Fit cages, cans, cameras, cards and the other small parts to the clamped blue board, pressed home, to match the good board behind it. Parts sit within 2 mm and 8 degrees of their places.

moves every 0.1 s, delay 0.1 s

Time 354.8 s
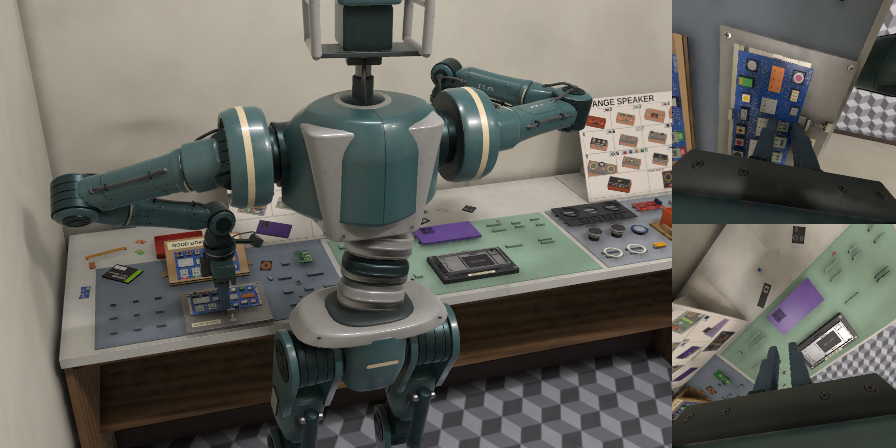C529 R568681668500600500597500477015e629632624 L441734585500600500527500404019e383649546

hold
L500501500
hold
hold
L500500500500500500495
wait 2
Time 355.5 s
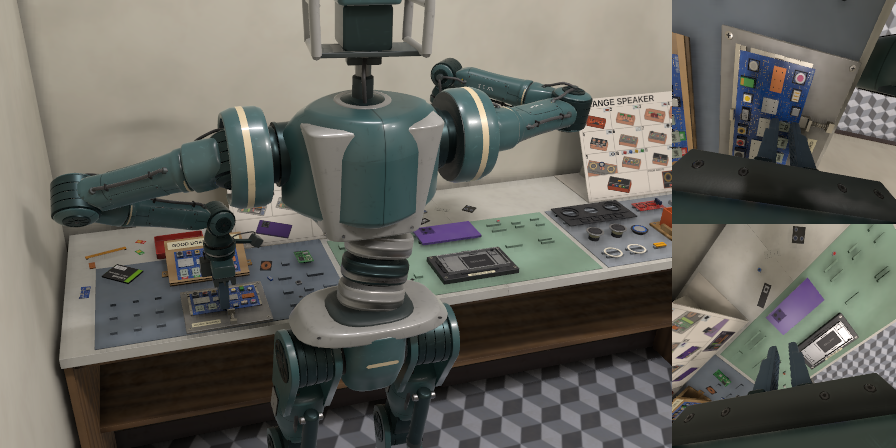C529 R568681668500600500597500477015e629632624 L441734585500600500527500404015e383649546

hold
hold
hold
hold
hold
hold
hold
L500500500
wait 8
L500499500
hold
hold
hold
hold
hold
hold
L500497500
L499494500
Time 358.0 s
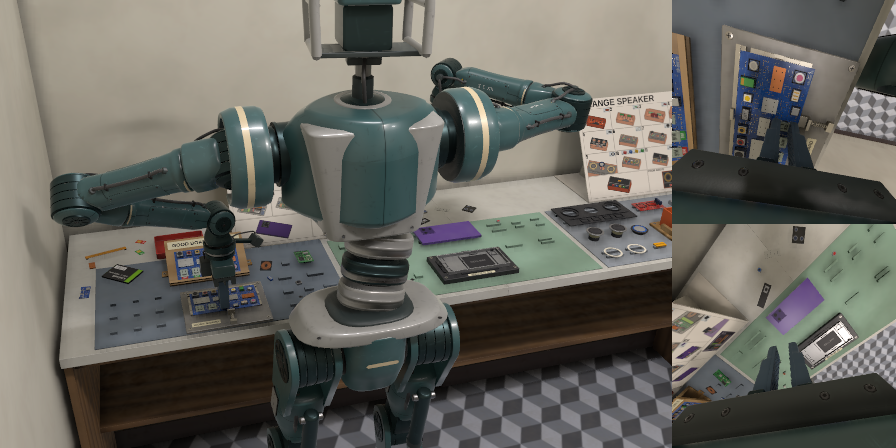C529 R568681668500600500597500477015e629632624 L441733585500600500527500404012e383649546

L496490501500502500500
L491486502500505500513
L483485504500508500500
L474487506500510500500
L466489510500511500500
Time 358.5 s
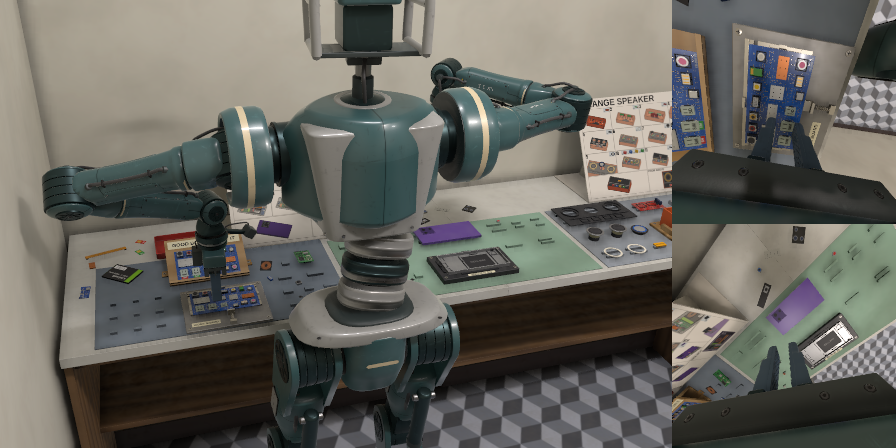C529 R568681668500600500597500477015e629632624 L435727586500600500519500402025e382644543

L461490514500513500500
L458492518500514500500
L456494522500515500500
L456496525500516500500
L458497528500516500500
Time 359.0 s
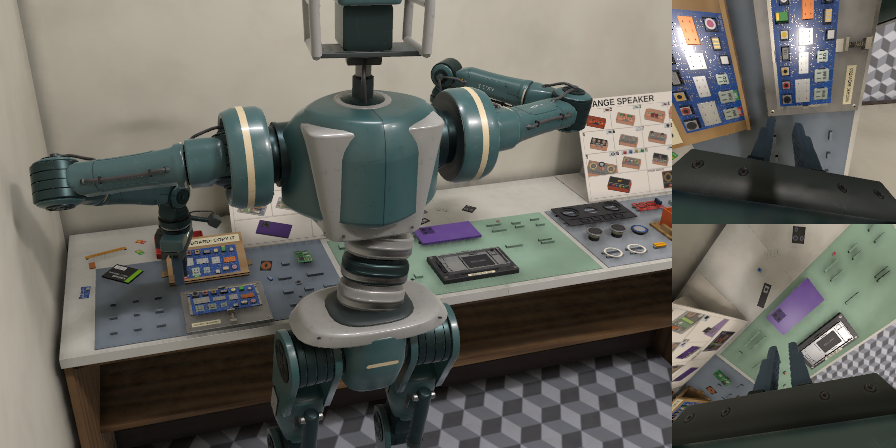C529 R568681668500600500597500477015e629632624 L411723597500600500491500400025e381635535

L461498531500516500500
L463499534500516500500
L465500536500516500500
L467502538500516501500
L470503541500516501500e502509533
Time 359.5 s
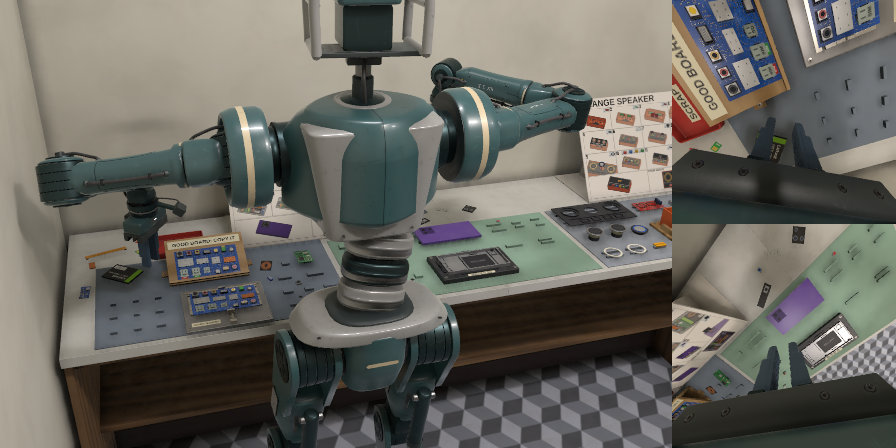C529 R568681668500600500597500477015e629632624 L393722613501600500466500406025e380638543

L473504543500516500500
L476505544500516500500
L479507544500516501500
L484509542501514501500
L488511537501513501500
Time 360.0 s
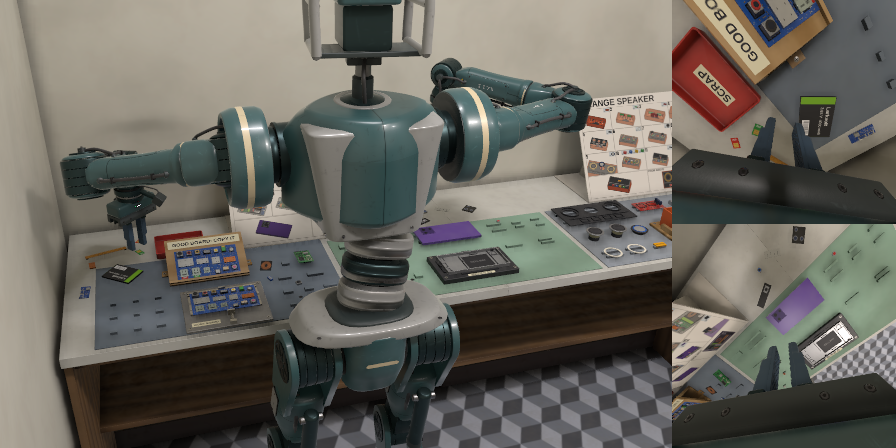C529 R568681668500600500597500477015e629632624 L380725636501600500440500420025e384644563

L492513529501511501500
L495514521500508501500
L497514511500505501500
L499511505500503500500
hold
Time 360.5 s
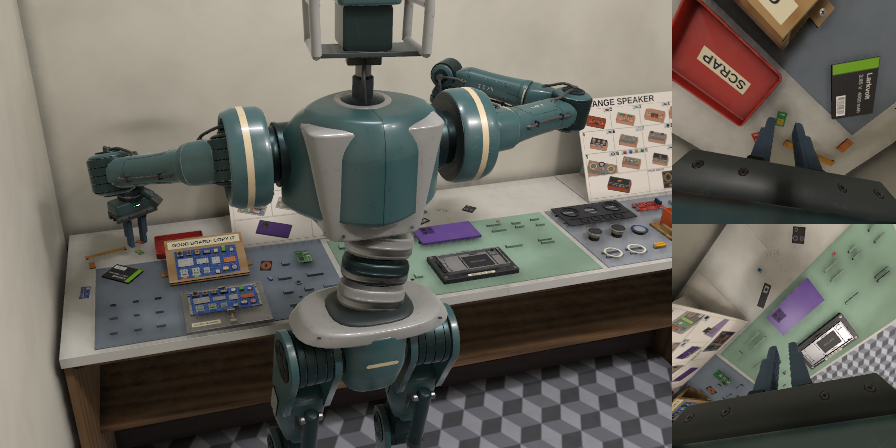C529 R568681668500600500597500477015e629632624 L377731648500600500429500430025e391650578

L500502500
hold
hold
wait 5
L500500500500500500475
hold
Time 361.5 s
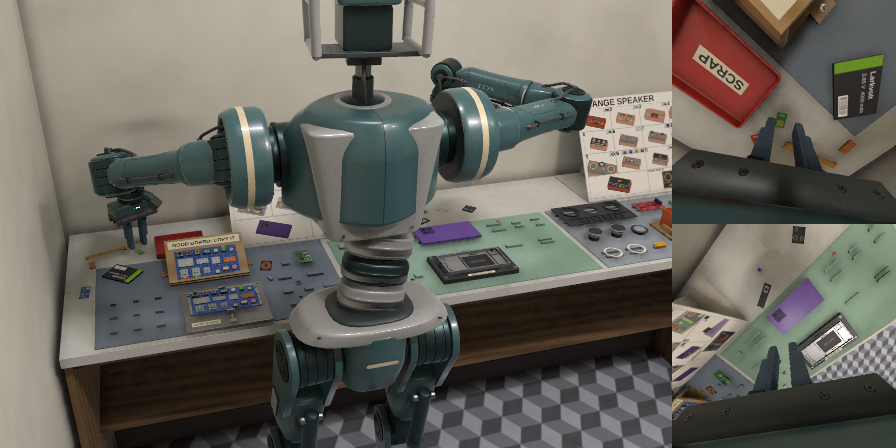C529 R568681668500600500597500477015e629632624 L377732648500600500428500430025e391651579

hold
hold
hold
hold
L501502501
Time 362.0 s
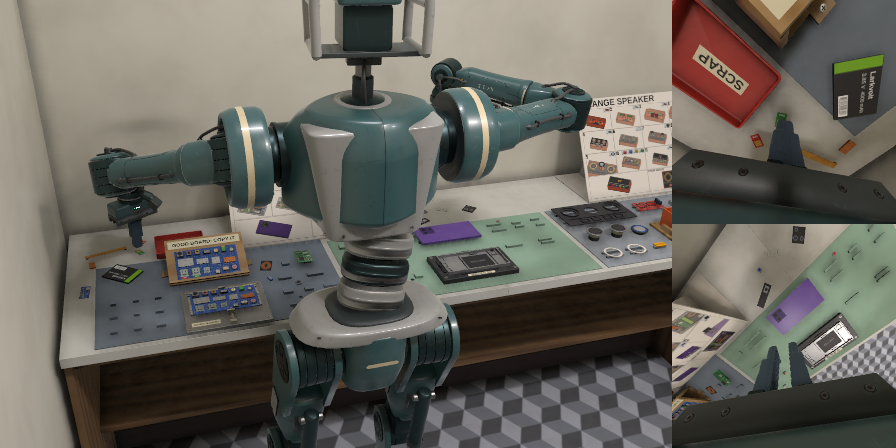C529 R568681668500600500597500477015e629632624 L377732648500600500428500430000e391651579

L502506503501500500500
L502509503
L501508502
L500507501
L500506500
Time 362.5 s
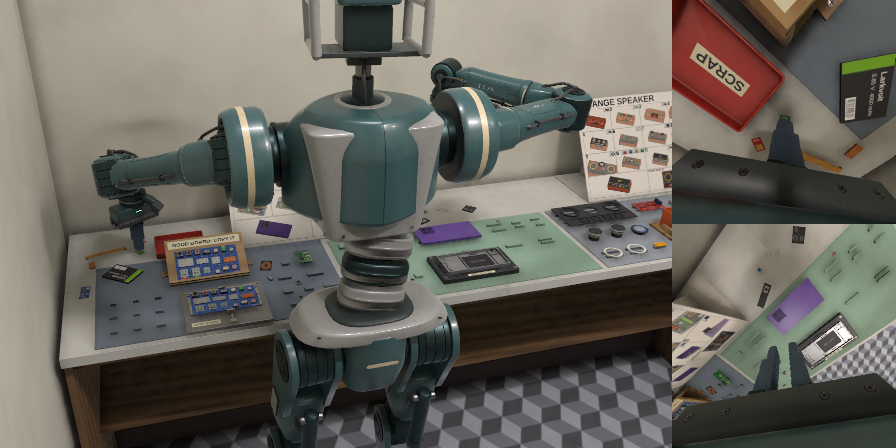C529 R568681668500600500597500477015e629632624 L378735649500600501428501430000e392653580

L500505500
L500503500
L500503500
L500503500
hold
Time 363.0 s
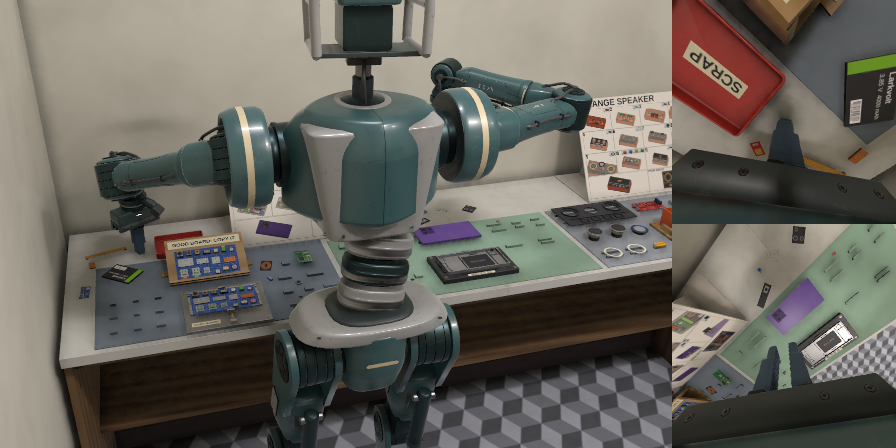C529 R568681668500600500597500477015e629632624 L378738649500600501428501430000e393654581

hold
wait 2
L500503499500498500500
L501503499500495500500
L501503497500490500500
L501503496500485500500e498499498
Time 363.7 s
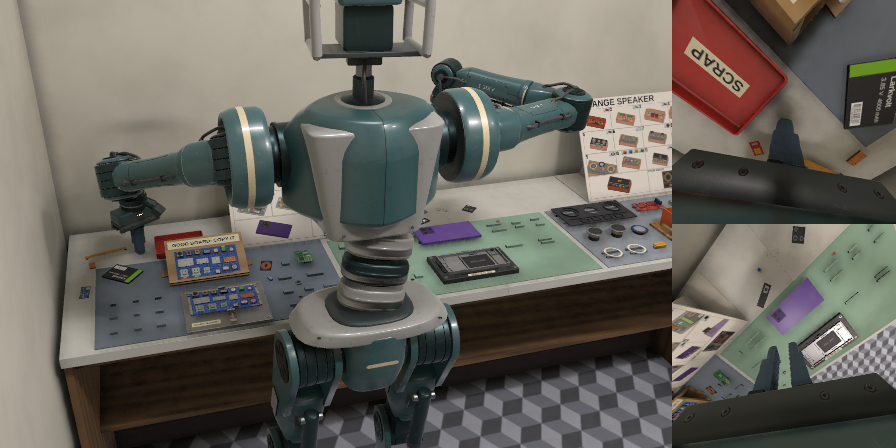C529 R568681668500600500597500477015e629632624 L378738649500600501432501427000e393654580

L501503495499481500500e498497498
L501503495499481500500
L501503496500481500500
L501503496500481500500
L501503496500481500500
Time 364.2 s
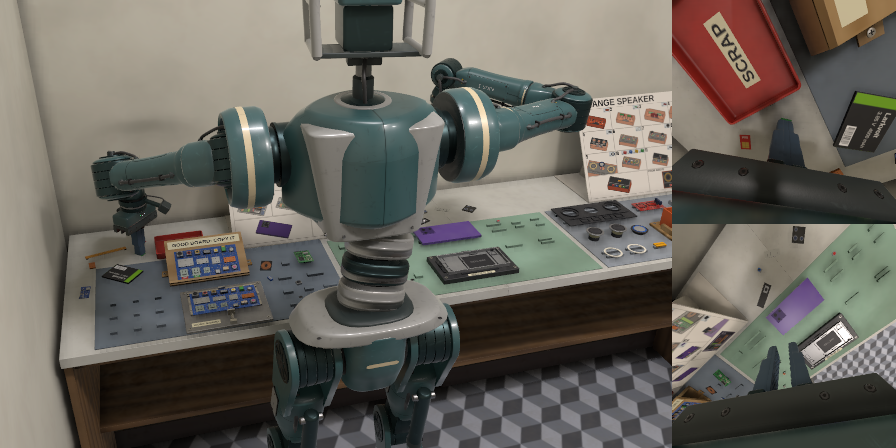C529 R568681668500600500597500477015e629632624 L378738647500600501459501409000e392653579

L500503495500481500500
L500503495499481500500
L500503495499481500500
L500503496500481500500
L500503496500481500500
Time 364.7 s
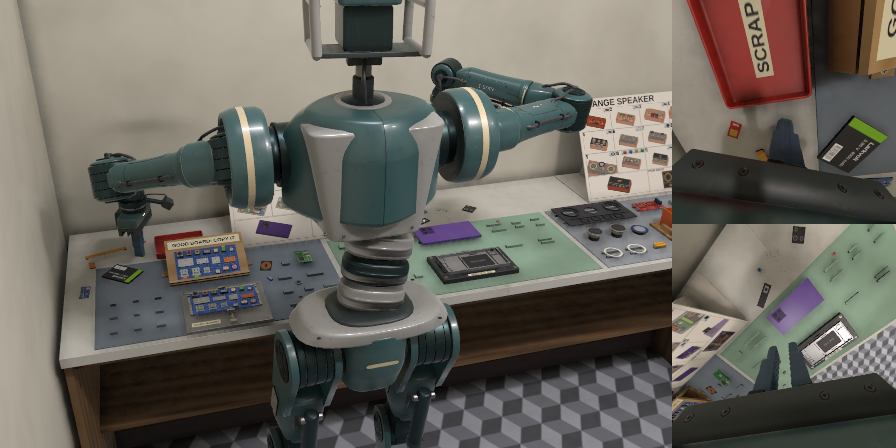C529 R568681668500600500597500477015e629632624 L379738645500600501493501400000e391653577

L499503496499481500500
L499503495499482500500
L499503495500481500500
L499503495500481500500
L499503495499481500500e499498499
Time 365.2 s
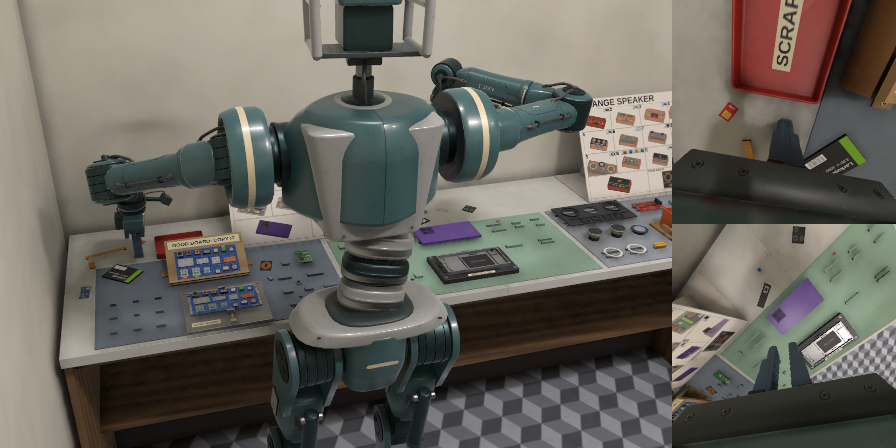C529 R568681668500600500597500477015e629632624 L378738644500600501527501404000e390653575

L499503496499481500500e499497499
L499503496500481500500
L499503495500481500500
L499503495499481500500
L498503495499481500500
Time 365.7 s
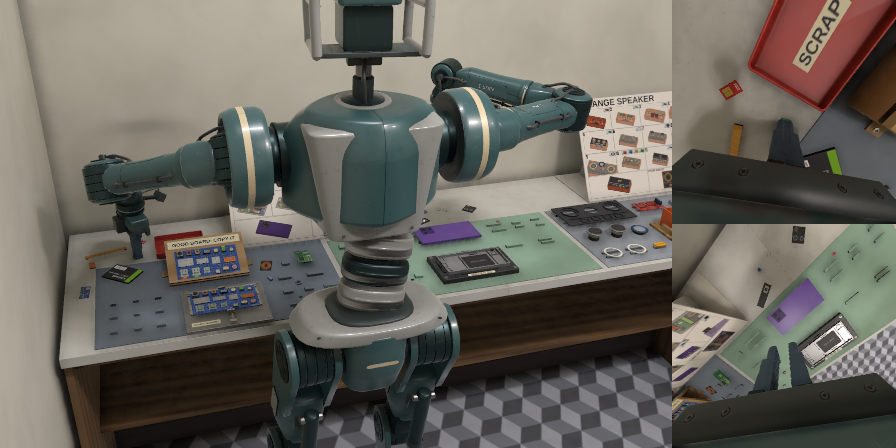C529 R568681668500600500597500477015e629632624 L378738642500600501557501418000e389653573

L498503495499481500500
L498503494500481500500
L498503493500482500500
L497503492499484500500
L497503492499490500500
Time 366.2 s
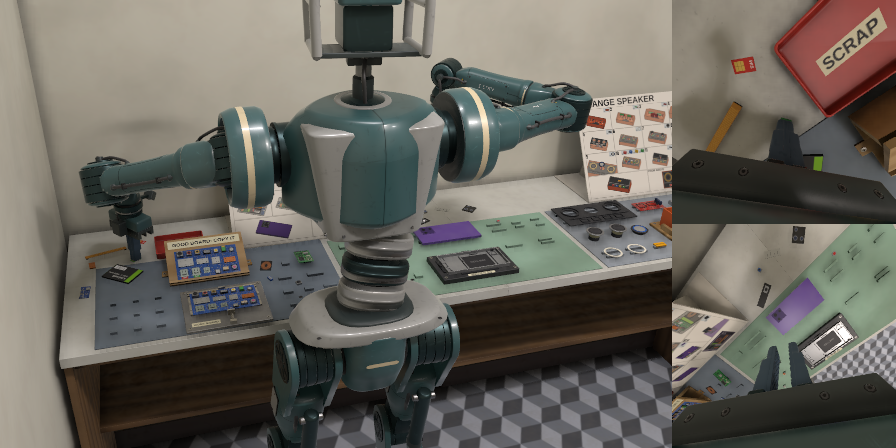C529 R568681668500600500597500477015e629632624 L377738640500600501581501441000e389653571

L497503492
L497503494
hold
L499500498
L500497500499500500500
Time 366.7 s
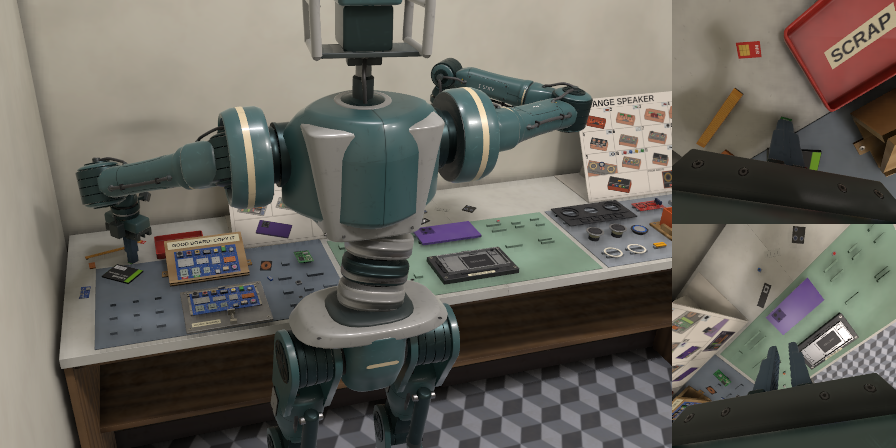C529 R568681668500600500597500477015e629632624 L376738638500600501584500446000e388652569

L501496503494500503500
L503496506489500507500
L505498507486500509500
L504498506487500509500
L502498504492500506500
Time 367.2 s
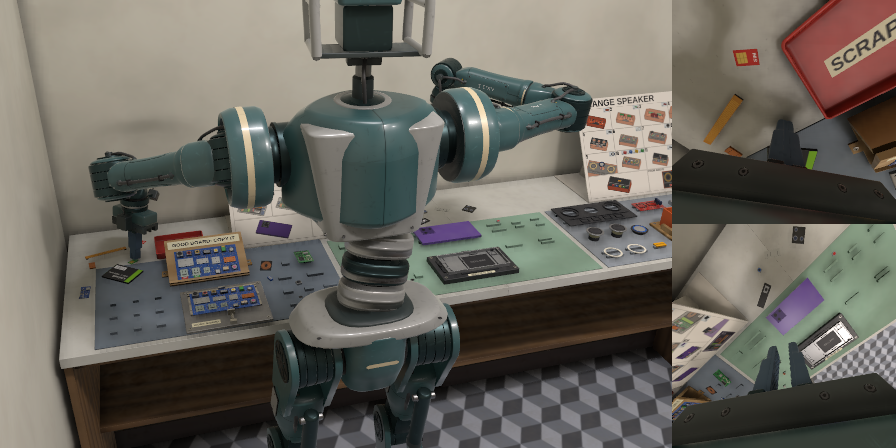C529 R568681668500600500597500477015e629632624 L378736640491598485584500446000e391653578

hold
hold
hold
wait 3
L498501497500503500500
L497502494500506500500
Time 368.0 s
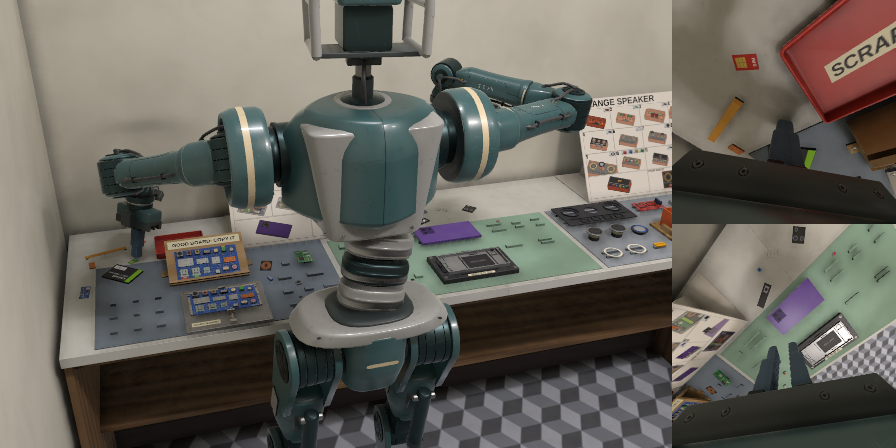C529 R568681668500600500597500477015e629632624 L378736640487597480584500446000e394653582

L498503495
L499503498500502499500
L500504500
L500504500500500500500
L501502501
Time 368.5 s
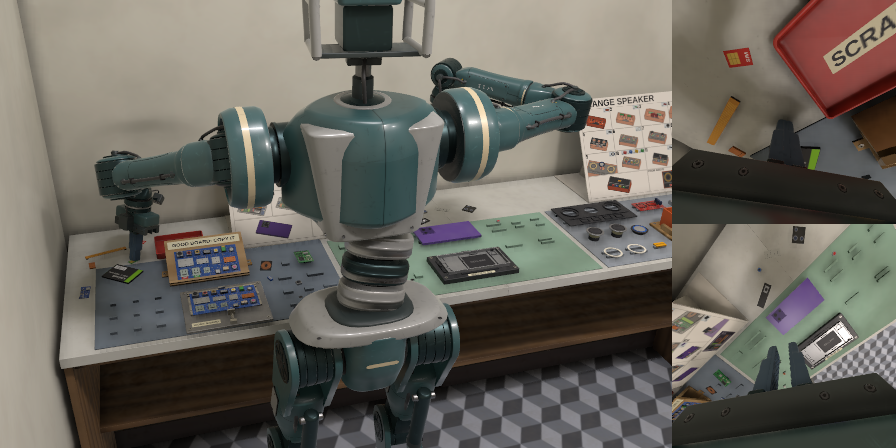C529 R568681668500600500597500477015e629632624 L377737639487597481581500441000e393653581

L502502502
hold
L502502502500499500500
L503502500500493500500e501497504
L504502499500486500500
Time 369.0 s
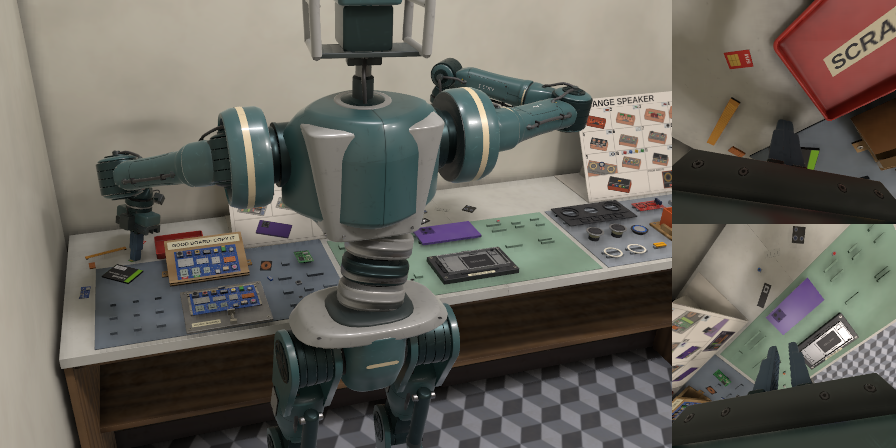C529 R568681668500600500597500477015e629632624 L377737639486597481582500443000e394654581

L505502498500482500500
L505502498500482499500
L505502497500482499500
L506502497500482500500
L506502497499481500500
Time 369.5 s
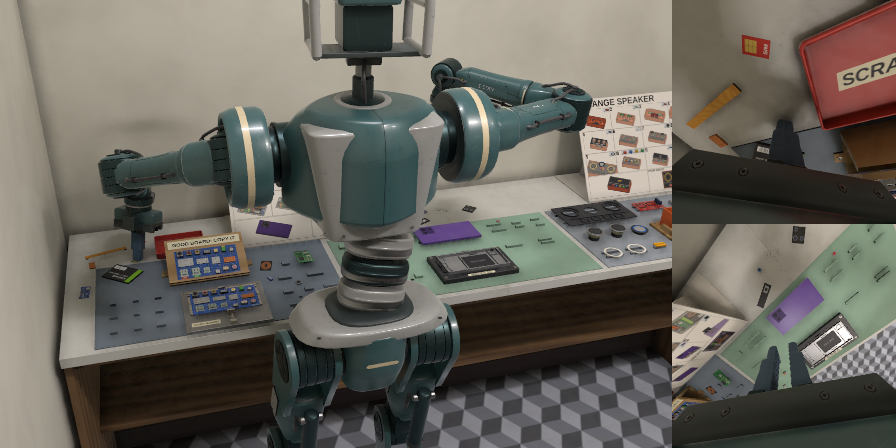C529 R568681668500600500597500477015e629632624 L379737638493597478596500471000e394654583

L505502498499481499500
L505502498500482499500
L506502498500482500500
L506502498499482500500
L505502499499482500500
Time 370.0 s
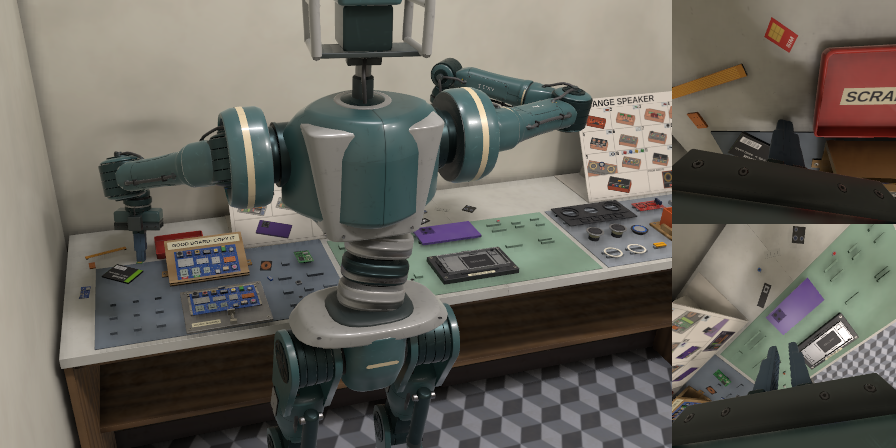C529 R568681668500600500597500477015e629632624 L382737638501597477600500504000e395655582

L506502500500481499500
L506502500500481499500
L506502500500482500500
L506502500500483500500
L504502500500489499500
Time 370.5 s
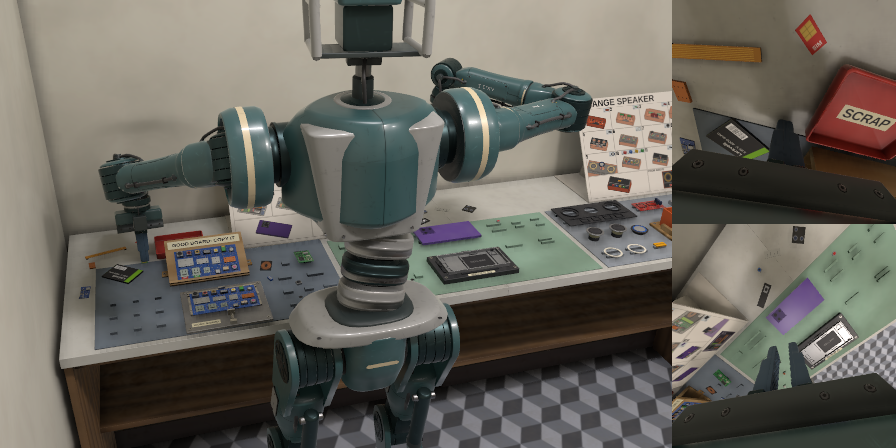C529 R568681668500600500597500477015e629632624 L384737638508597478593500536000e395656582

hold
L501498500
L501495501501501500500
L499496505506504502500
L496500509512508505500
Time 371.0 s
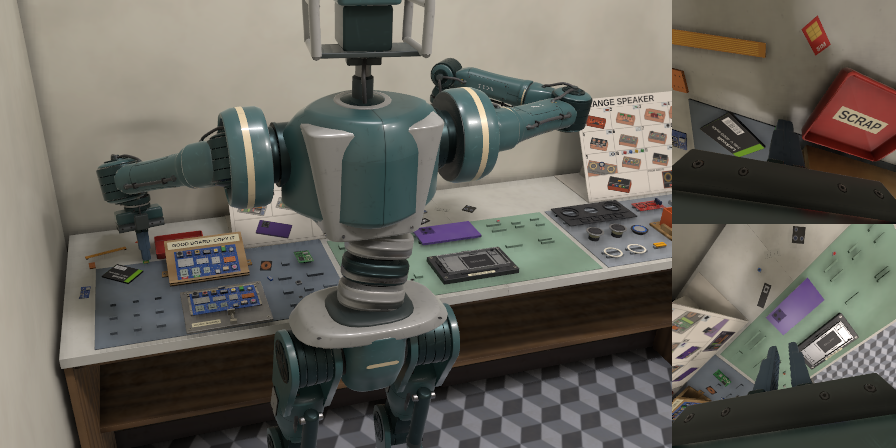C529 R568681668500600500597500477015e629632624 L385736638510598480591499541000e394656581

L495503512515510506500e490495483
L496503512514510505500e491493485
L498504507509507503500e495498491
L499505502
L501504499501500500500
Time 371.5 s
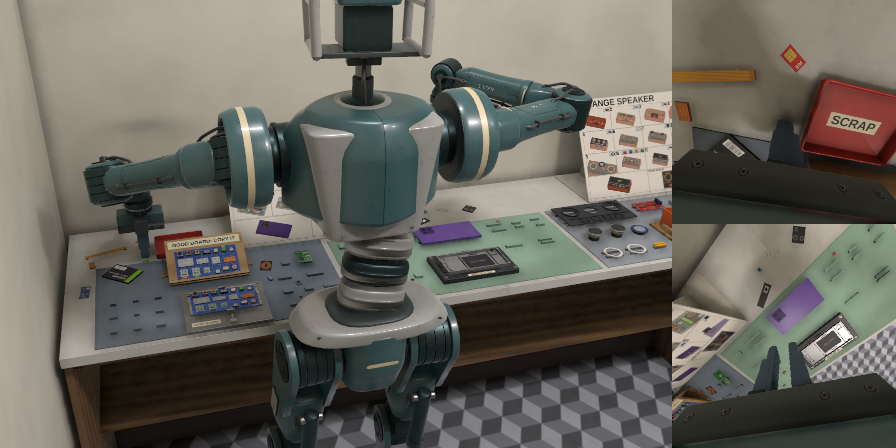C529 R568681668500600500597500477015e629632624 L383738643500600500596500527000e390654574

L501502497
L502502495
L502502493
L502502493
L502502494
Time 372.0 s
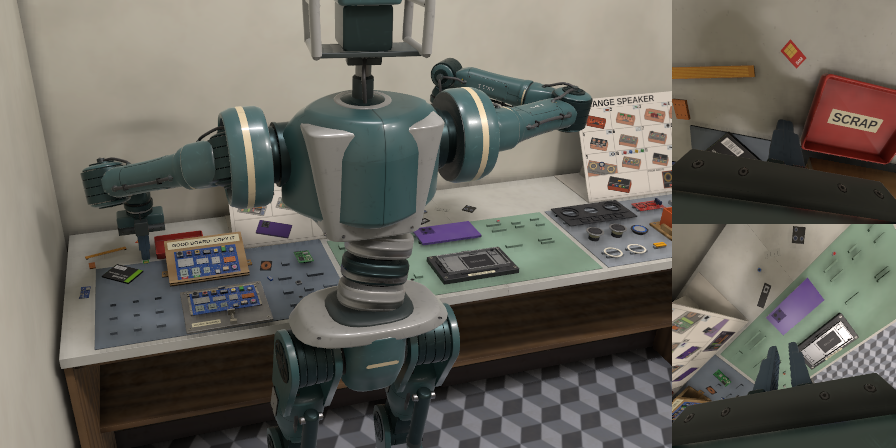C529 R568681668500600500597500477015e629632624 L383738642500600501596499527000e389654572

L501502496
hold
L499501500
L499499501
L500495501
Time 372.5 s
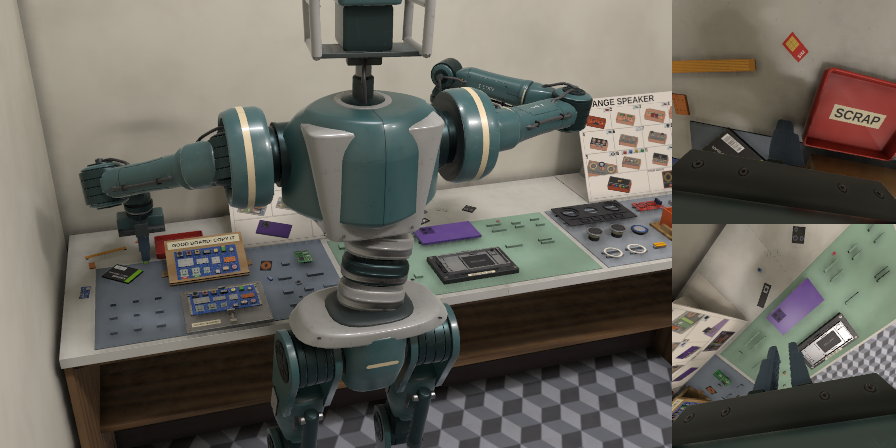C529 R568681668500600500597500477015e629632624 L384738640500600501596499527000e389653571

L500491500500500500519
L501488495
L502489491
L502493492
hold
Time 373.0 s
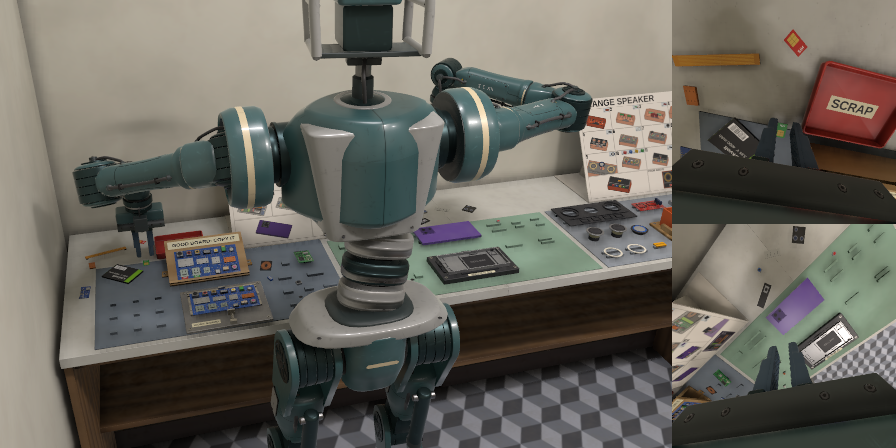C529 R568681668500600500597500477015e629632624 L384733638500600501596499527019e387651568

hold
hold
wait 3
L499504503
L498508504
L499508503
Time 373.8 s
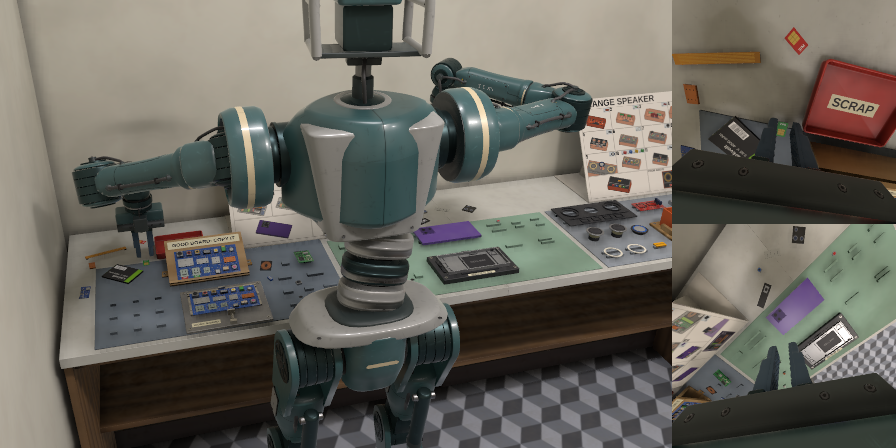C529 R568681668500600500597500477015e629632624 L384734639500600501596499527019e387651568

L500506502
L500504501
L500505500
L500504500
L500504499
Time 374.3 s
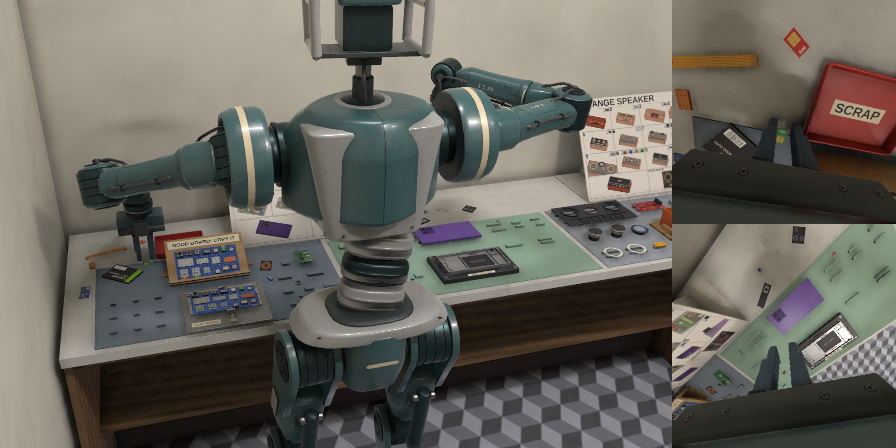C529 R568681668500600500597500477015e629632624 L384737639501600501596499527019e388653569

hold
L501501499
L501500499500500500494
L500500499
hold
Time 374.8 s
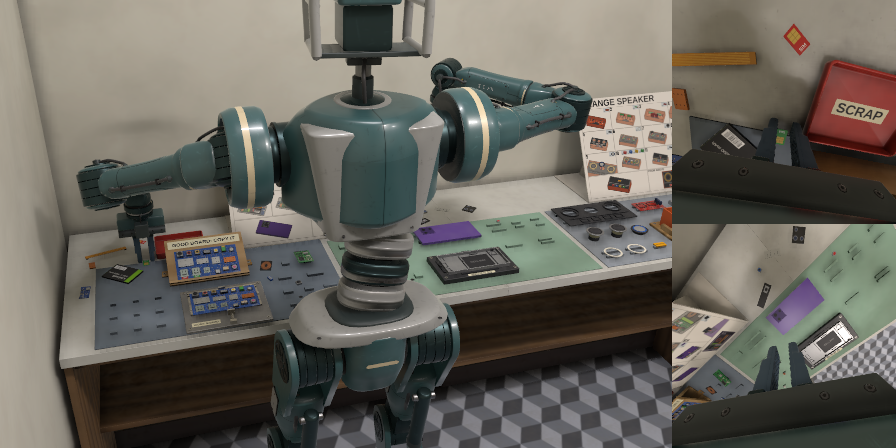C529 R568681668500600500597500477015e629632624 L384738639500600501596499527015e388653569

hold
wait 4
L500497500
L500494499
L501490496
L503488490
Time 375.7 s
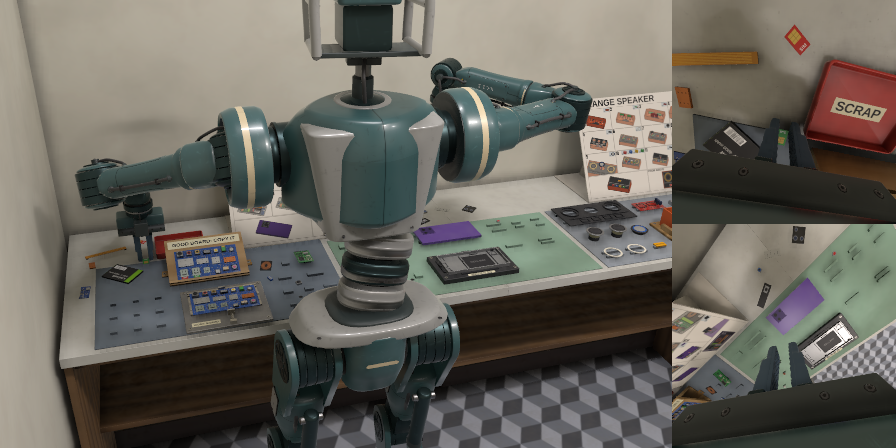C529 R568681668500600500597500477015e629632624 L384736638500600500596499527015e388653569

L506488481
L509490474500501500500
L509492474500506500500
L508493479500511500500
L507494483500515500500
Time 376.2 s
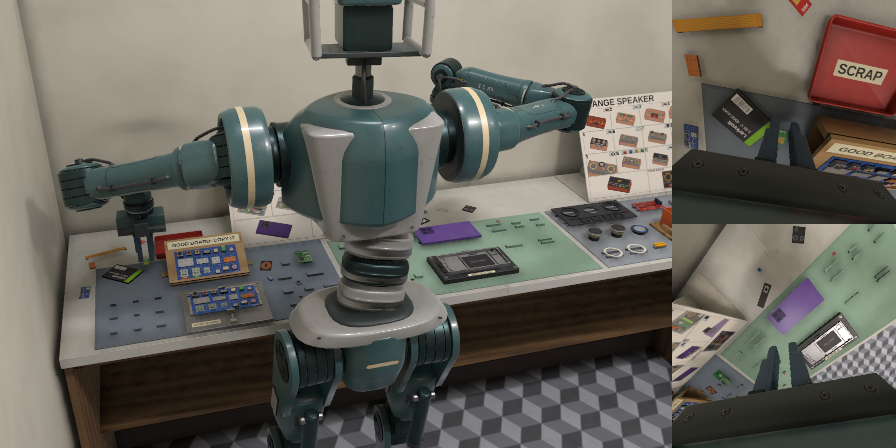C529 R568681668500600500597500477015e629632624 L388730627500600501598500521015e384648558

L507495485500518500500
L507496485500519499500
L507496485500519499500
L508496486500519500500
L508495486500519500500
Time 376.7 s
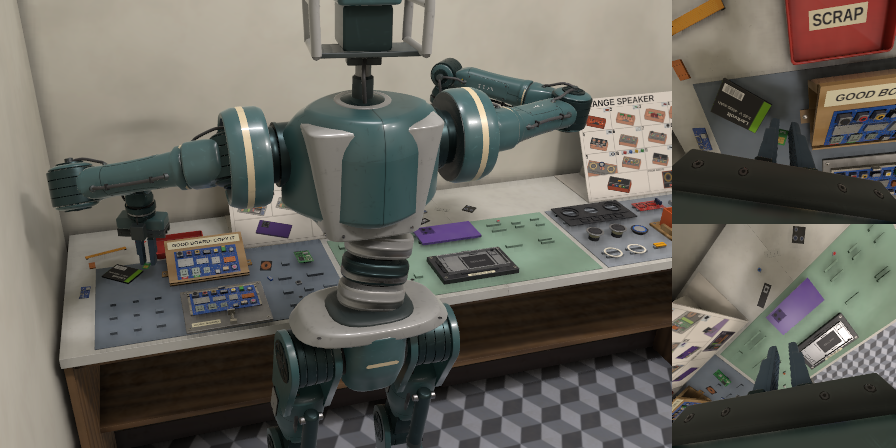C529 R568681668500600500597500477015e629632624 L391728619500600501599500488015e382644550

L508496486500519500500
L508496486500519499500
L508496487500519499500
L509496487500519500500
L510497487501519500500
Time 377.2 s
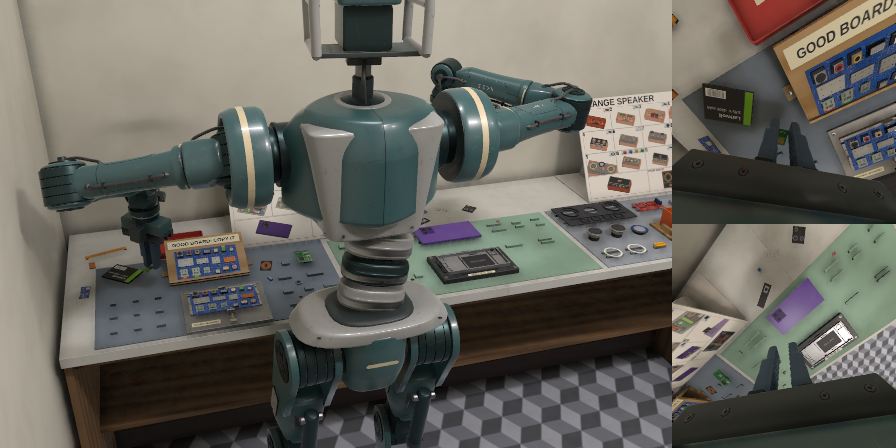C529 R568681668500600500597500477015e629632624 L396725611501600502587500451015e381640543

L509497487501519499500
L509497487500519499500
L510497487500519500500
L511497487500519500500
L511497487500519499500
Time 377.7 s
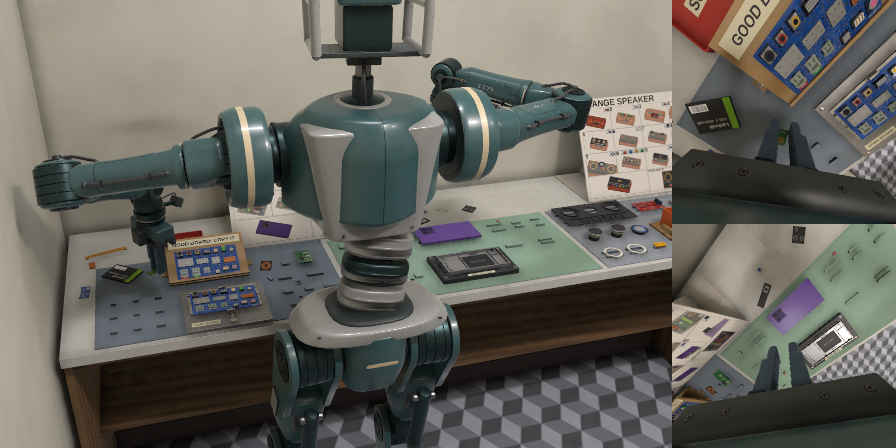C529 R568681668500600500597500477015e629632624 L401724605502600502567500426015e381638539

L511498488500519499500
L511498488500519499500
L511498488500519499500
L512498488500519499500
L512498488500519500500
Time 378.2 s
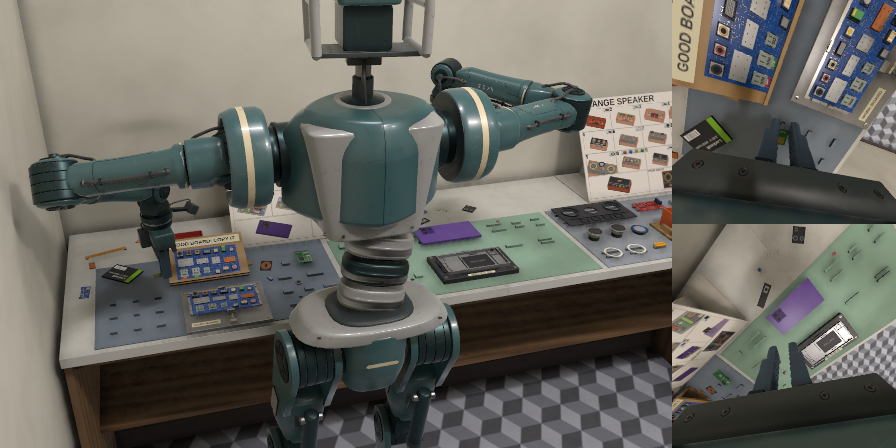C529 R568681668500600500597500477015e629632624 L407723599504600501537500407015e381635534

L512499488500519500500
L512499488500519499500
L512499489500519499500
L512499490500519499500
L513500489500518499500
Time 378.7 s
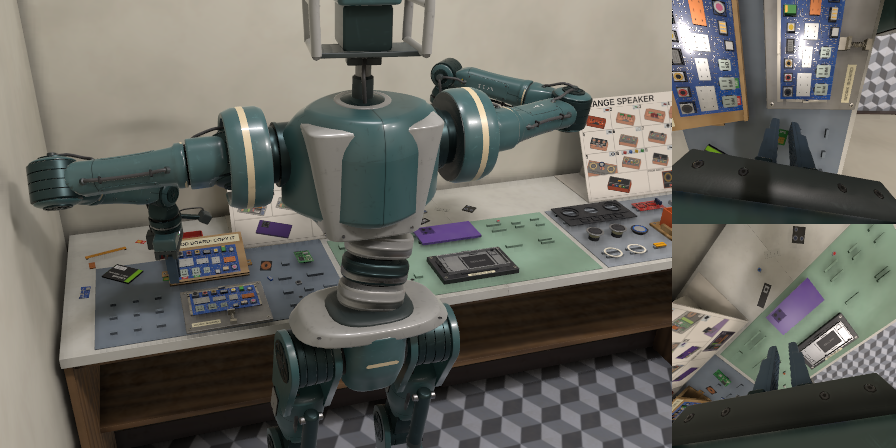C529 R568681668500600500597500477015e629632624 L414722592505600500503500400015e381634532

L513500489500518499500
L513500489500519499500
L513500489500519500500
L513500489500519500500
L513501490500519499500
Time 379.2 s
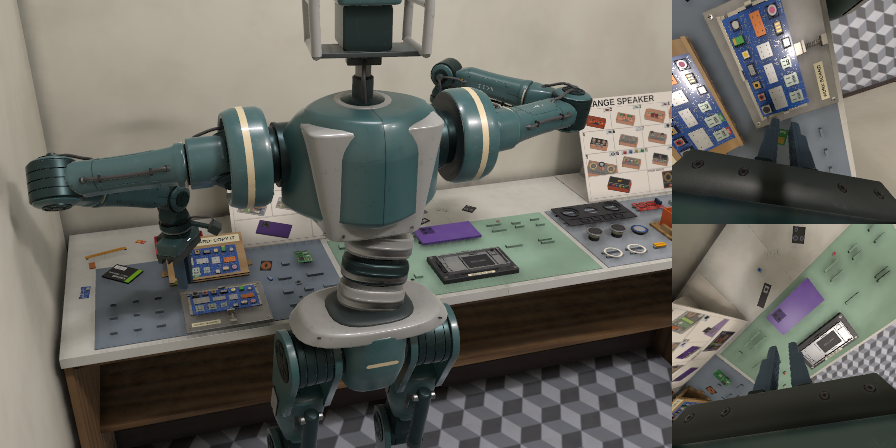C529 R568681668500600500597500477015e629632624 L421722586505600499468500405015e381633531

L512501490500519499500
L513502490500519499500
L513502490499519499500
L514502490499519500500
L513503490500519500500
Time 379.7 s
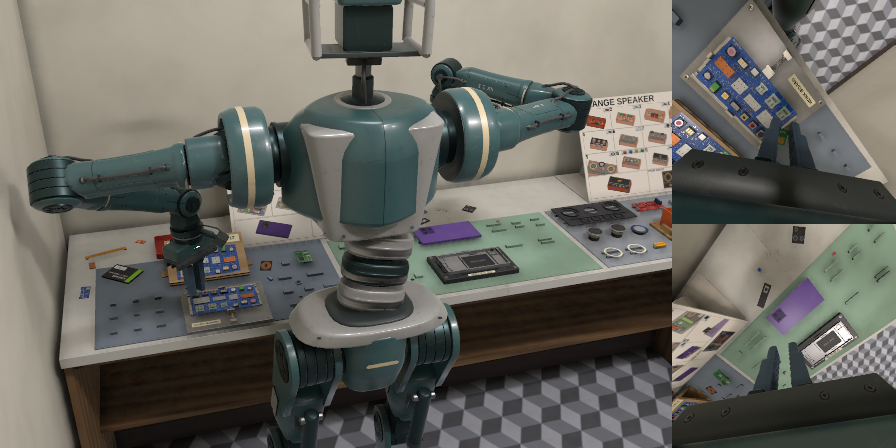C529 R568681668500600500597500477015e629632624 L428723581505600496434500425015e381635531

L513504490500519499500
L513505490500519499500
L512506491500519500500e499505509
L511506492499518500500
L507503495500511500500
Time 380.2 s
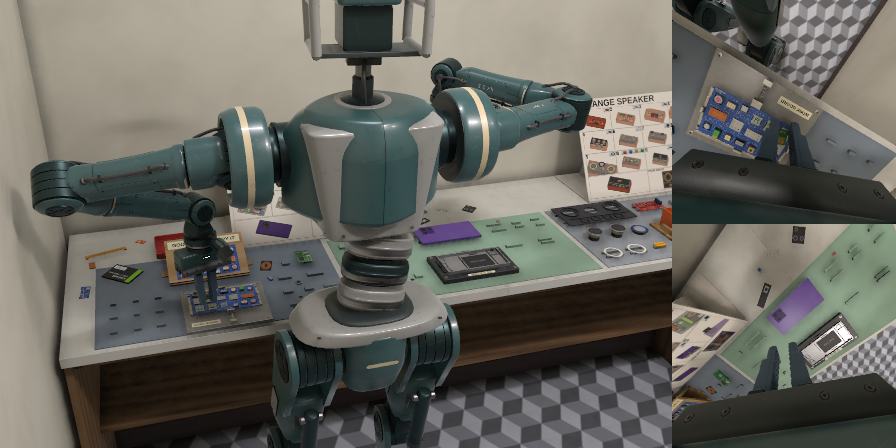C529 R568681668500600500597500477015e629632624 L434725576504600494414500449015e381637534

hold
L500500499500500500500
hold
L500501500499501500500
L503504498499506500500
L505507496500511499500
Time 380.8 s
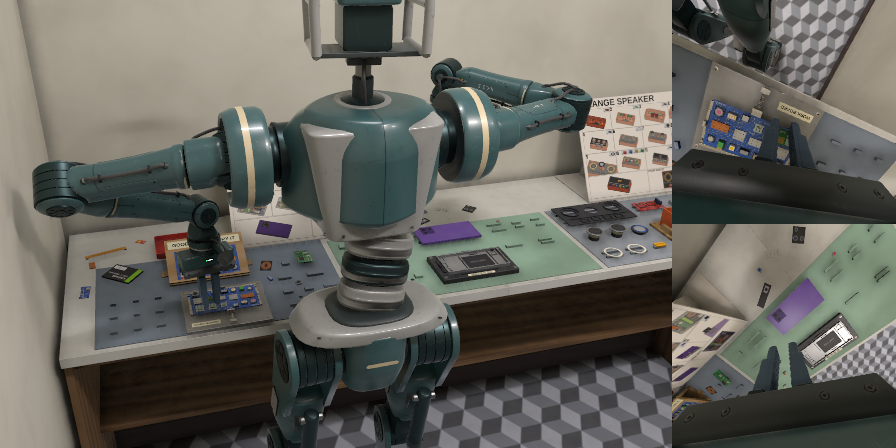C529 R568681668500600500597500477015e629632624 L435726575504600493411500455015e381638535

L504509496500512499500
L503508498500510500500
L501507499500507500500
L500506499500504500500
L500504500
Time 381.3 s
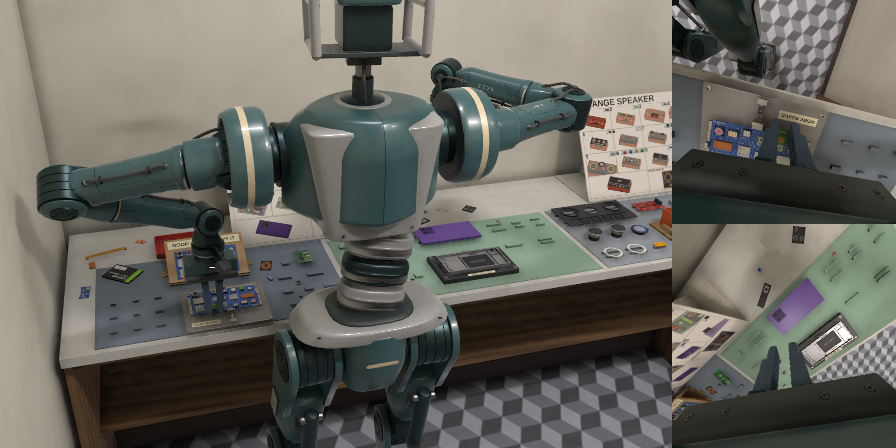C529 R568681668500600500597500477015e629632624 L437730573503600492404501472015e381642538

hold
hold
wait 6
L500502500500497500500
L501505500500494500500
L501506500500493500500
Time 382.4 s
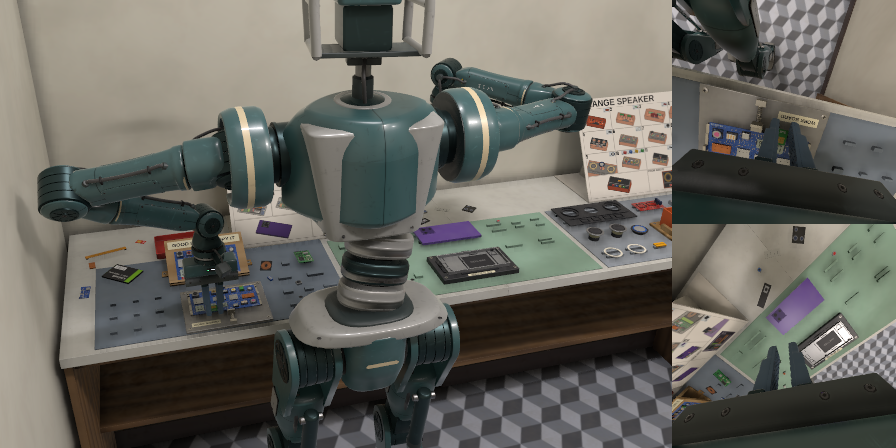C529 R568681668500600500597500477015e629632624 L437732573503600493405501470015e381642538

L501506500500494500500
L500505500500496500500
L499503501
L499502502
L500501502
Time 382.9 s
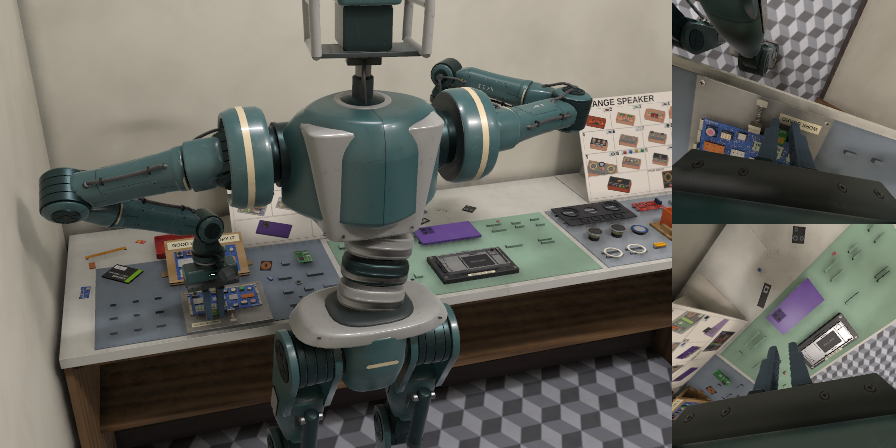C529 R568681668500600500597500477015e629632624 L437734574504600493407501463015e382643539

L501500502
hold
L500500501500502500500
L500500500500504500500
L499500500500504500500
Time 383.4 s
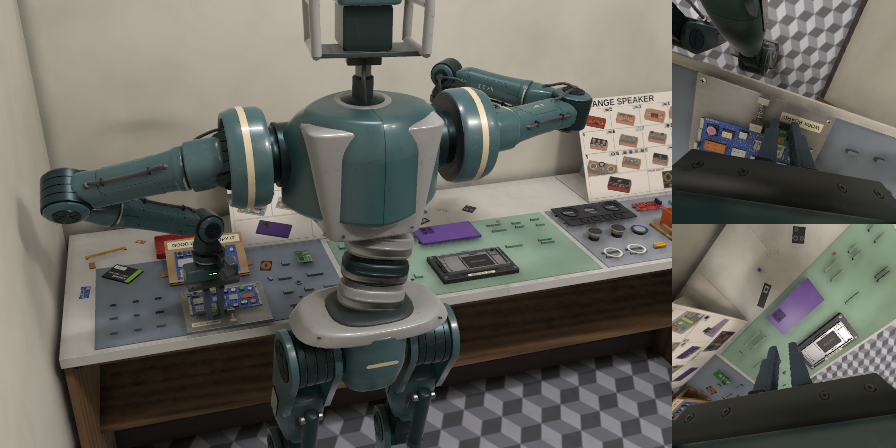C529 R568681668500600500597500477015e629632624 L437734575504600493407501464015e382644539

L499500501500504500500
L498500501500504500500
L498500501500503500500
L499500501
hold
